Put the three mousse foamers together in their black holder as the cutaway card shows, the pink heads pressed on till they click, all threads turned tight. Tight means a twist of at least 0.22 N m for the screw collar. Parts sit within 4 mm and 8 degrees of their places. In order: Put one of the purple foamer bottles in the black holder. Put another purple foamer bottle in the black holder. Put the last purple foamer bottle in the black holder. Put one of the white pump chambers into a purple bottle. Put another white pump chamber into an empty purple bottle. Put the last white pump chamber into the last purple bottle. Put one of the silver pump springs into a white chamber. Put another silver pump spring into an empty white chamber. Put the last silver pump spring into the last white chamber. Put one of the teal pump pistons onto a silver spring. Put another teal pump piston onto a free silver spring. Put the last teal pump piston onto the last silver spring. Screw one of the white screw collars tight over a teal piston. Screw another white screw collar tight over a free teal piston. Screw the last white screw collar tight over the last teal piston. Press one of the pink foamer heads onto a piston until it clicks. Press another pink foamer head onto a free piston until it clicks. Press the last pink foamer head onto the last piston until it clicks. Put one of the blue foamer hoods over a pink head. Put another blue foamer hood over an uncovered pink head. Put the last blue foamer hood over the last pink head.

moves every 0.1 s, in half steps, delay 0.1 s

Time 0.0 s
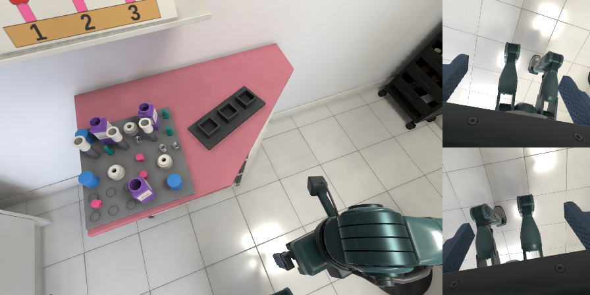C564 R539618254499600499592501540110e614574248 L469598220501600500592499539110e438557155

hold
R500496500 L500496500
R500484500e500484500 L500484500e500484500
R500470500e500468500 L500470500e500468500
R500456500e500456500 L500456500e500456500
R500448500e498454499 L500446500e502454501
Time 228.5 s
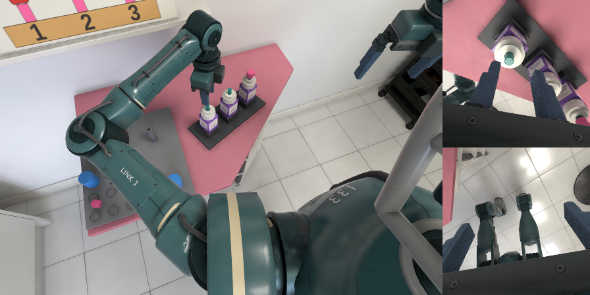C564 R588588338499600500600501503110e655544305 L486629353500600502526498597038e439590298

L421536429498474499500e447494404
L422536430498476499500e455488403
L422536430498476499500e460484396
L421538429497476500500
L422536430497476500500
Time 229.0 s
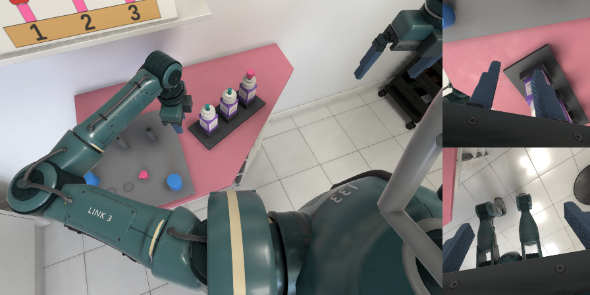C564 R588588338499600500600501503110e655544305 L466638335500600502504498600038e425589272

L422536430498476499500
L422536430498476499500
L421538429500476500500
L423538433499476502500
L437540444499480502500
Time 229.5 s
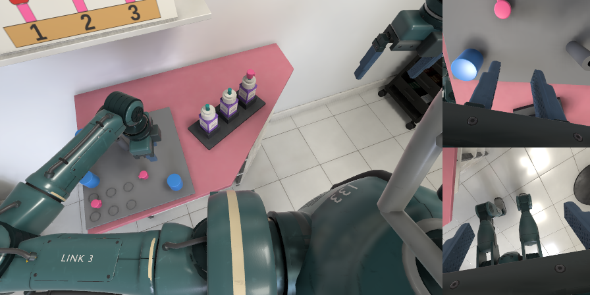C564 R588588338499600500600501503110e655544305 L446648316500600501482499598038e421581247

L454542458500484500500
L475532477
L491518493
hold
hold
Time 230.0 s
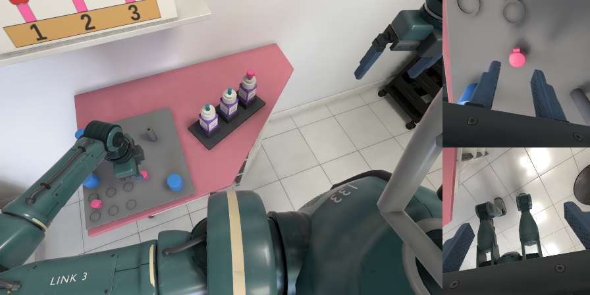C564 R588588338499600500600501503110e655544305 L436656307500600501471499596038e422577238

hold
L499524502
L499550502
L499564502
L499558502
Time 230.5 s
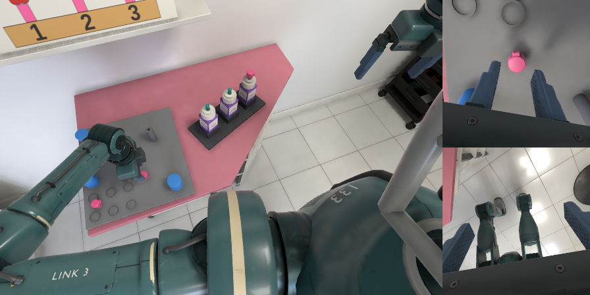C564 R588588338499600500600501503110e655544305 L436663307500600500471500596038e422578241

L500540500
L500520500499500502500
L500506500
hold
hold
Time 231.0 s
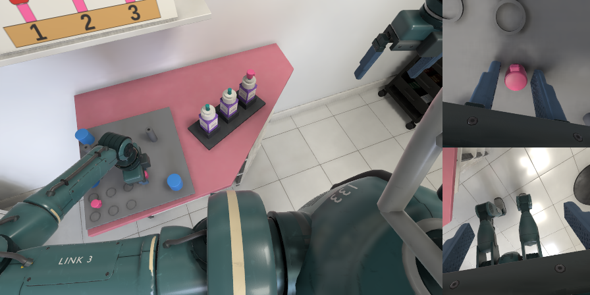C564 R588588338499600500600501503110e655544305 L436670308500600500471500596038e421580244

L500500500500500500476
hold
hold
hold
hold
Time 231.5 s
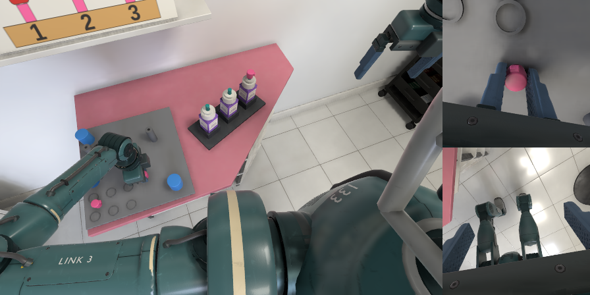C564 R588588338499600500600501503110e655544305 L436670307500600500471500596024e421580244

hold
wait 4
L509478507
L522458520500502500500
L541442538500504500500
L558440552500506500500
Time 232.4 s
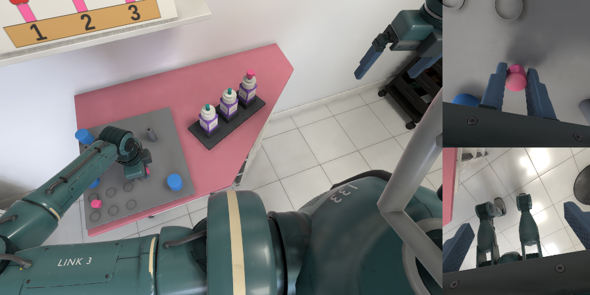C564 R588588338499600500600501503110e655544305 L438664310499600500472500596023e421580244

L569438561500506500500
L571438562500508500500
L571438562500508500500
L573438563500508500500e509522582
L573438563500506500500
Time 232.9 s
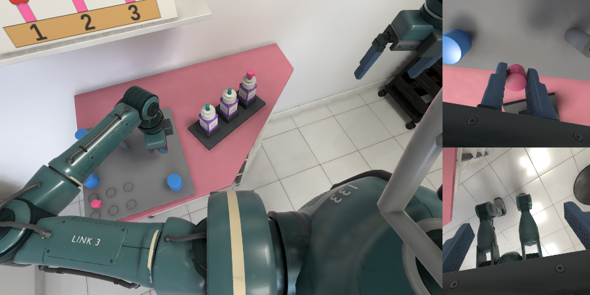C564 R588588338499600500600501503110e655544305 L456648326499600500478499598023e422587258

L570436563500506500500
L571440562500506500500
L573440563500508500500
L574446564500508500500
L576450566500508500500
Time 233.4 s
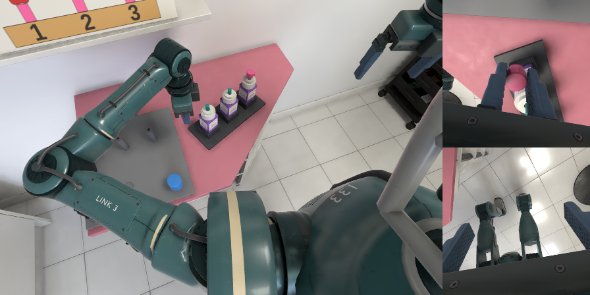C564 R588588338499600500600501503110e655544305 L475632342499600500484500599023e429590282

L579458568500506500500
L581468572502506501500e568484588
L582482573502508501500
L582494571503508500500
L571510562
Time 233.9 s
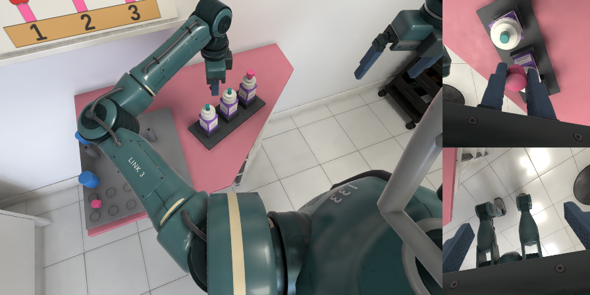C564 R588588338499600500600501503110e655544305 L495624361499600500490500600023e445587306

L554520548501504498500
L527522527
L508516509
L500508500
hold
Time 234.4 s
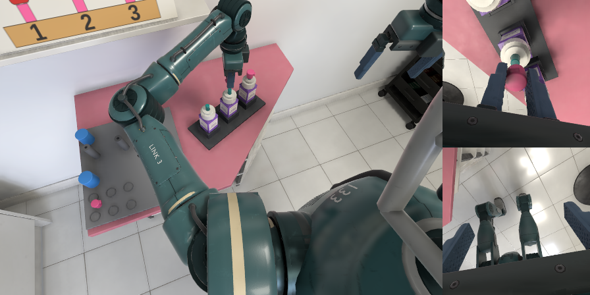C564 R588588338499600500600501503110e655544305 L505628369500600500493500600023e457589315

L500500500
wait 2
L498504499
L498510499
L498512499
L500512500
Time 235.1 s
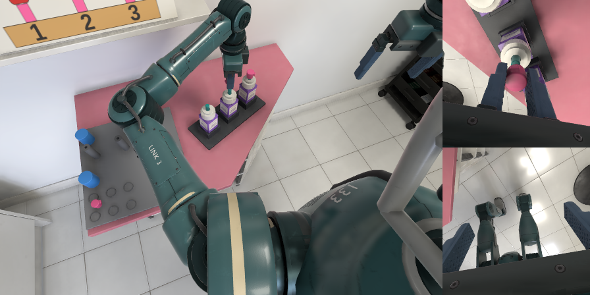C564 R588588338499600500600501503110e655544305 L504629369500600500493500600023e456589314

L500512500
L500512500
L500510500
L500510500
L500510500
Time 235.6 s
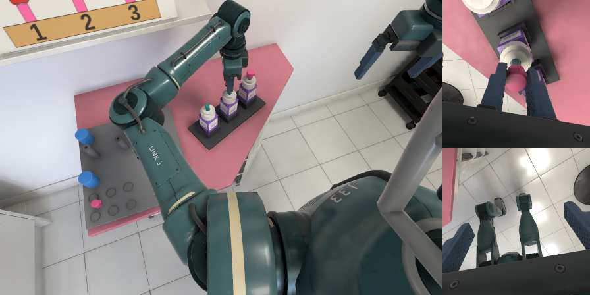C564 R588588338499600500600501503110e655544305 L504632369500600500493500600023e456591314

L500510500
L500510500
L500510500
L500512500
L499512502
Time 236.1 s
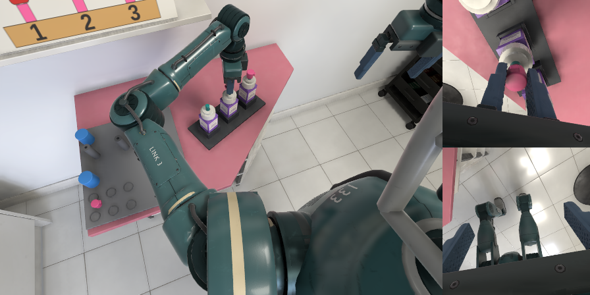C564 R588588338499600500600501503110e655544305 L505634369500600500493500600023e456592314

L497514500
L498518499
L498520499
L500522500
hold
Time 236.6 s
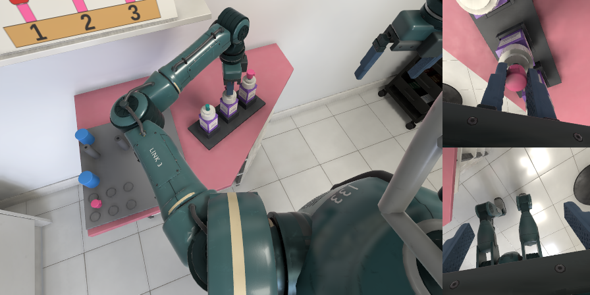C564 R588588338499600500600501503110e655544305 L505636369500600501493499600023e456593314

L498514499499500502500
hold
hold
L499510502500500500510
L499506502500500500512
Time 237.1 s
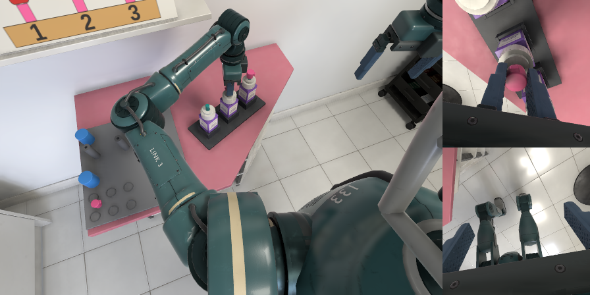C564 R588588338499600500600501503110e655544305 L505637369500600501493499600025e456593314

L500498500
L500490497
L495464496
L487440490500500500503e490468497
L464444468e462472474
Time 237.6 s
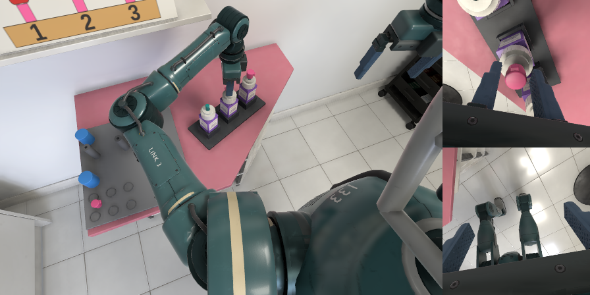C564 R588588338499600500600501503110e655544305 L504633368500600501493499600038e456592314

L437468447500498500500e439484454
L419496435
L416514433
L415524430498500499500
L415524430
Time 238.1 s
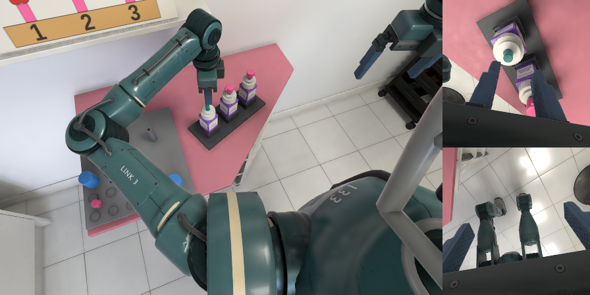C564 R588588338499600500600501503110e655544305 L486629354500600502492498600038e441589301

L415524430497498500500
L415524430
L415524430
L417524431
L417524431498498499500
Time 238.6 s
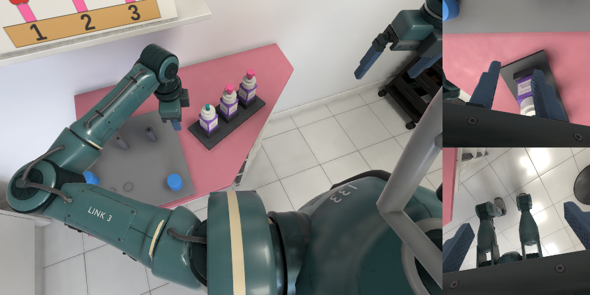C564 R588588338499600500600501503110e655544305 L464635335499600501491499600038e426589276

L415524430
L414524431500498500500
L415524430
L415524430500498500500
L415524430
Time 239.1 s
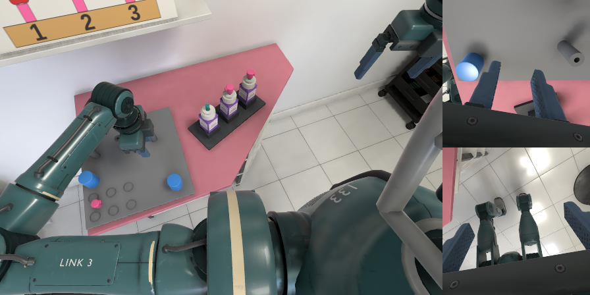C564 R588588338499600500600501503110e655544305 L443641317500600500490500600038e421582248

L414524431e513472423
L415524430500498500500e516478428
L417522431
L417524428
L415524430
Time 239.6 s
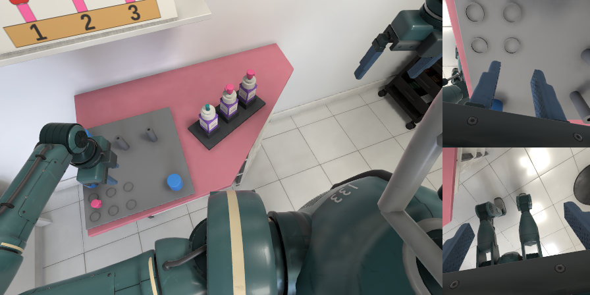C564 R588588338499600500600501503110e655544305 L421647299500600500489500599038e425575228

L417526431
L431530442
L450534457499498502500
L472526478
L489516491
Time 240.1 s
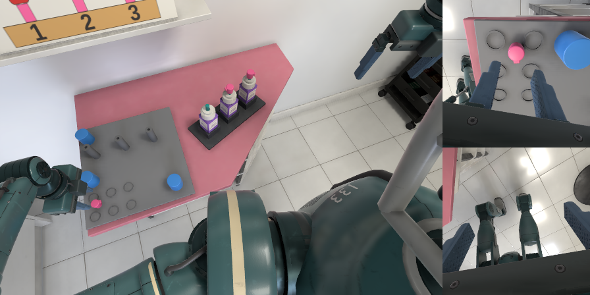C564 R588588338499600500600501503110e655544305 L403655284500600500488500599038e428571220

hold
hold
hold
L500524503e496512505
L499550504
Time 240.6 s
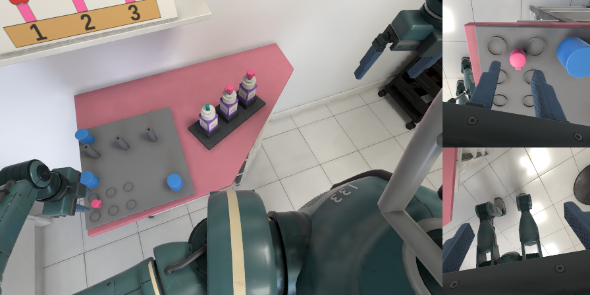C564 R588588338499600500600501503110e655544305 L403656284500600500488500599038e428571221

L499564504
L499558502
L502538501
L500520500
hold
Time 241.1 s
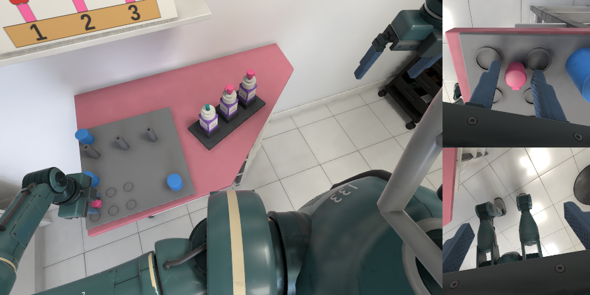C564 R588588338499600500600501503110e655544305 L403669284500600500488500599038e425575226

L500502500
hold
L500500500500500500476
L500500500
hold
hold
